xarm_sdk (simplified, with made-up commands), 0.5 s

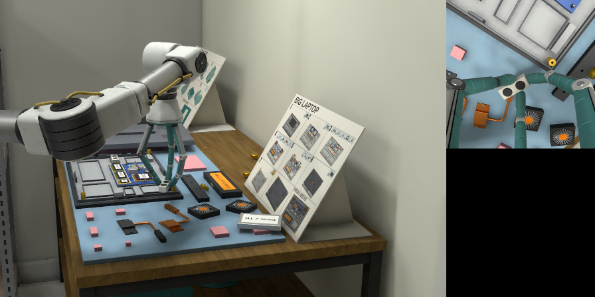R 584 -239 73, 1 0 -100, 100 2 1, 19, tips 0 -15 199, 14 8 199, -14 8 199. Base. Camera 255 -1649 553, 31 91 -27, 95 -32 1
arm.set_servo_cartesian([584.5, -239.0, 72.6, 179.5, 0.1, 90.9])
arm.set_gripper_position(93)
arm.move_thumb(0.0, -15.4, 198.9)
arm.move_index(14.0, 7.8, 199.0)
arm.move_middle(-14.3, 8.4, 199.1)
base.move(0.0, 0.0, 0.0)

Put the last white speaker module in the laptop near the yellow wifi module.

arm.set_servo_cartesian([517.5, -149.6, 70.2, 179.9, -0.2, 116.6])
arm.set_gripper_position(21)
arm.move_thumb(0.0, -9.8, 197.1)
arm.move_index(6.1, 3.0, 196.5)
arm.move_middle(-6.7, 3.6, 196.7)
base.move(-0.1, 0.1, 0.0)
